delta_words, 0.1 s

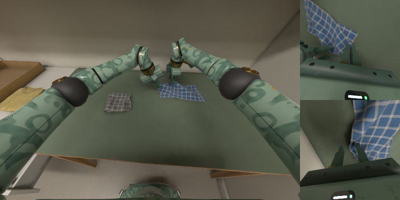R 137 413 513, -2 99 13, 5 13 -99, 36. L 49 396 430, 43 90 4, -89 43 -12, 5. Base. Head 0 50. Camera 1252, 0 77 64, 100 0 0

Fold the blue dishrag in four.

R up 6 away 1 tipaway 0 L right 0 open 3 B500500500
